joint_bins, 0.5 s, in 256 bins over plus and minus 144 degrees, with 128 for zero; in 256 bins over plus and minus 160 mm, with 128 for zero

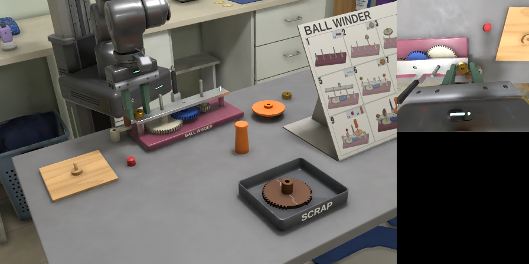R joints 28 35 94 0 51 168, 434 -268 81, 0 0 -100, -27 -96 0, 33. Torso joints 487. Camera 1176 -894 543, -58 65 -48, 77 63 -7

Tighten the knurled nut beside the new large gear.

128 128 128 127 128 94 77 128
